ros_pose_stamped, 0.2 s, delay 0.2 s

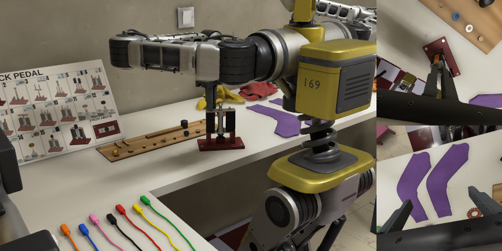R 299 -291 1052, 0 0 -100, 0 100 0, 110. L 322 82 963, 0 0 -100, 37 -93 0, 9. Base. Camera -619 805 1347, 78 -52 -36, -57 -82 -3
right_pose: {position: {x: 0.2995, y: -0.2910, z: 1.0523}, orientation: {x: 0.000, y: 1.000, z: 0.000, w: 0.000}}
right_gripper: {position: 0.1100}
left_pose: {position: {x: 0.3216, y: 0.0817, z: 0.9629}, orientation: {x: -0.982, y: -0.188, z: 0.000, w: 0.000}}
left_gripper: {position: 0.0090}
base: {forward: 0.0000, left: 0.0000, turn_left: 0.000}

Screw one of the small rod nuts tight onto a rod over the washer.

left_pose: {position: {x: 0.3215, y: 0.0817, z: 0.9630}, orientation: {x: -0.962, y: 0.273, z: 0.000, w: 0.000}}
left_gripper: {position: 0.0000}
base: {forward: 0.0001, left: 0.0000, turn_left: 0.000}
